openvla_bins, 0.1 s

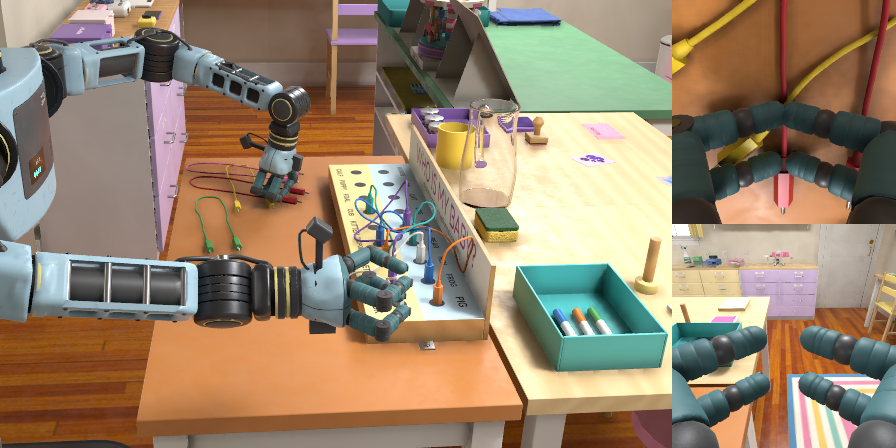R 92 75 959, 100 -2 9, 9 42 -90, 19, tips 19 -18 109, 19 18 109, -19 18 109, -19 -18 109. L -138 -47 1757, -20 85 48, 37 -39 85, 0, tips 19 5 109, 19 -6 110, -19 -9 106, -19 9 106. Base. Camera 696, 2 -91 -42

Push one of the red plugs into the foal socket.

128 128 128 128 128 128 43 128 128 128 128 128 128 128 128 128 128 128 128 132 129 127 128 128 128 0 128 128 128 128 128 128 128 128 128 128 128 128 128 128 128
